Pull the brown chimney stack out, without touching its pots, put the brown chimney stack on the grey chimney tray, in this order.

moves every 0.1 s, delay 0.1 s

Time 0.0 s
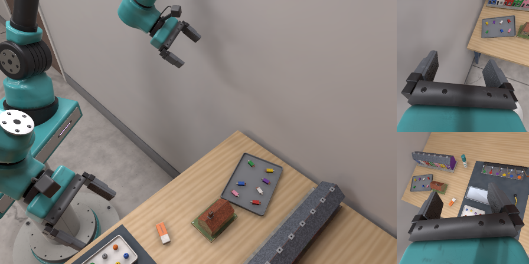C547 R455635319581554474466507406094 L496634459580557480454536419094

hold
L499503493500501501500
L499506483499501502495
L498511471498502504500
L497515461497503506485
L497518453497504507500
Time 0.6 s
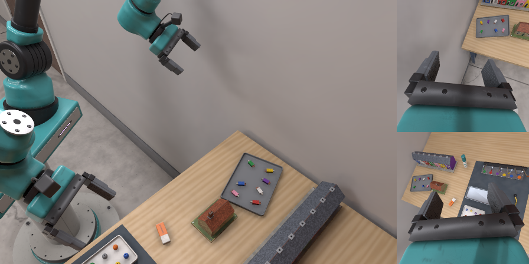C547 R455635319581553474466507406094 L495637449577560477451532419085

L496519450497505507488
L496520449497505507500
L497520451497504507488
L498521451497504507500
L498522450496505507489
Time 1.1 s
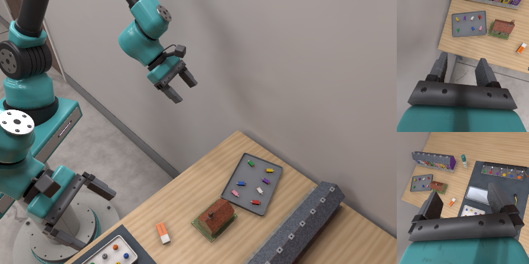C547 R455635319580554474466507406094 L494648422566568468441520422058

L498522450496505507500
L498522451497505507489
L499523451497505507500
L501523451496504507492
L502524451496504507500
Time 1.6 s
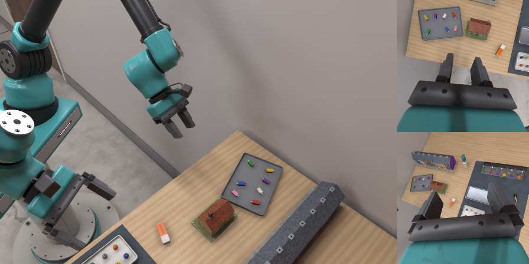C547 R455635319580553474466507406094 L493660395553574459433507426034

L503526452497503505500
L505527455498502503500
L507527457
L509527462
L509524470
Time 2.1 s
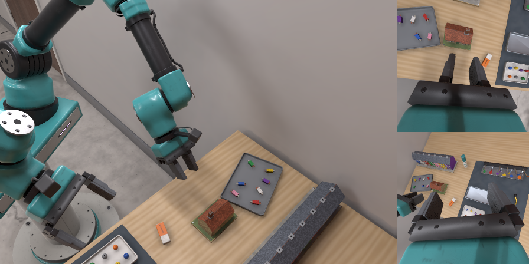C547 R455635319580554474466507406094 L496675370546576454430500429032

L509519480
L508514487
L505507494
L502503498
hold
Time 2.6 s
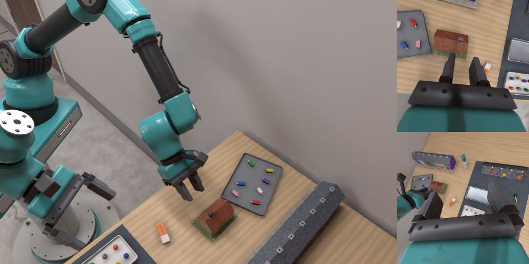C547 R455635319581553474466507406094 L500682362547576454430500429032

hold
hold
L504505498
L509511496500500500497
L511515494
L512515493500501500496
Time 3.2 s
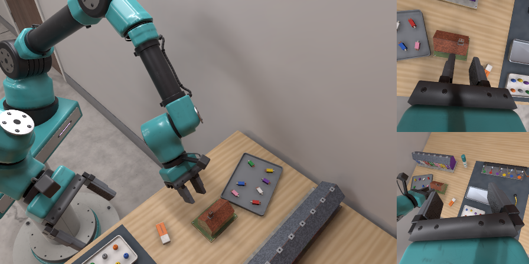C547 R455635319581553474466507406094 L502685361547576454430500429030

L511516493
L511514493500500500497
L509513492
L508512493
L506509495
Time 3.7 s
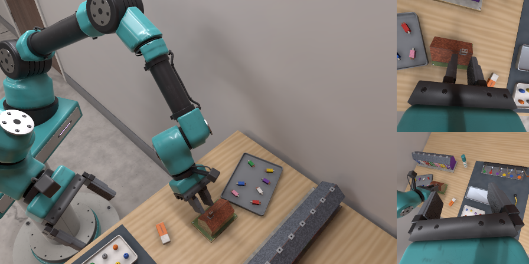C547 R455635319581554474466507406094 L508693358546576454429500429023

L505508496
hold
hold
hold
L500500500500500500484
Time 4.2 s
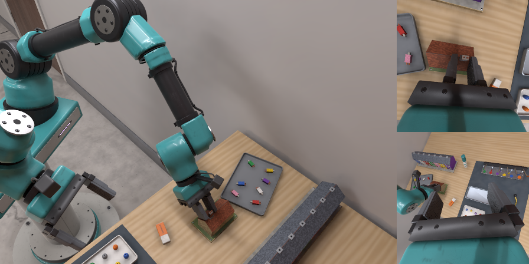C547 R455635319581553474466507406094 L510696356546576454429500429023

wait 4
L500500500500500500496
hold
hold
L500499500
L500496500
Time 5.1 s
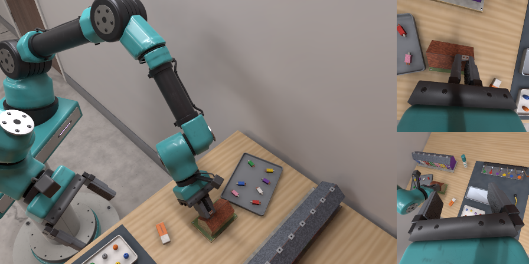C547 R455635319581553474466507406094 L510696356546576454429500429011

L500492500
L500487500
L500487500
L500491500
L500496500
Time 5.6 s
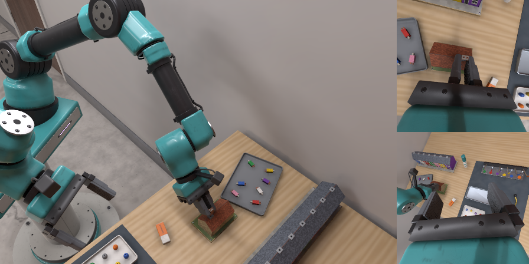C547 R455635319581553474466507406094 L510692356546576454429500429011

hold
hold
L506498508
L513497517501499501500
L520497528503497504500
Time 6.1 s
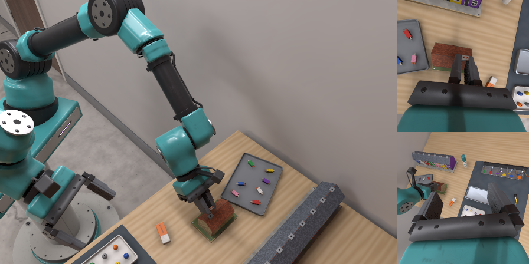C547 R455635319581553474466507406094 L510690357546576454429500429011

L524498534505495507500
L528500540507494509500
L528503540508493509500
L528506540508493509500
L527509539508493510500
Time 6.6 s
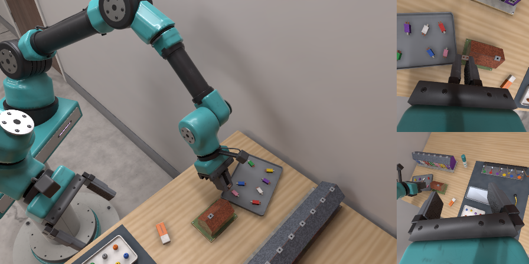C547 R455635319581553474466507406094 L523690376540585466436499423011

L527513539508493510500
L525515537507493509500
L520518530506494508500
L516519524506495506500
L510517515505497504500
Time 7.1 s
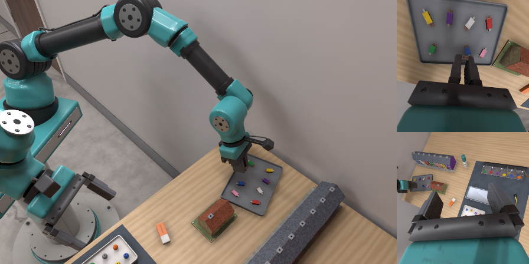C547 R455635319581553474466507406094 L536697396526595481447498415011

L505511508503498503500
L502506503
hold
L501501500
hold
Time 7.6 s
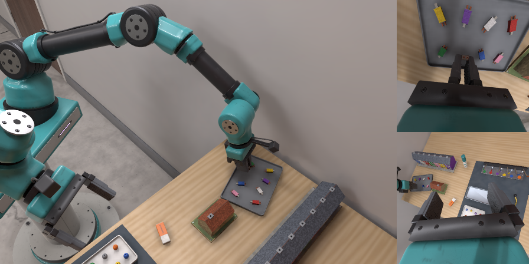C547 R455635319581553474466507406094 L539702401522597487450500414011

L500500500
hold
hold
hold
L501504500504500506509
L502508499507500512500
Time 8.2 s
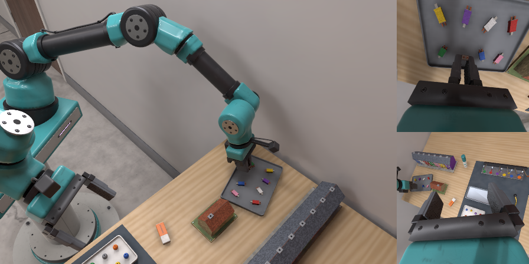C547 R455635319581553474466507406094 L539703401522597488450500414011

L501510499507500513500
L500508500506500509500
L501508499504500505500
L502507498
L503505498
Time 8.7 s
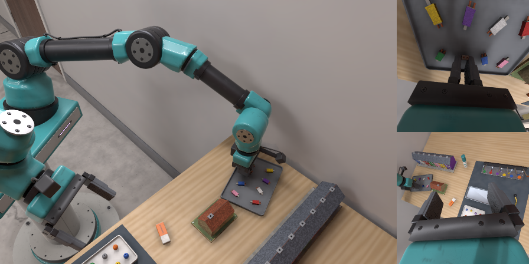C547 R455635319581553474466507406094 L540707400505600497450500414012

L502505498500500500509
hold
L500503500
hold
hold
hold
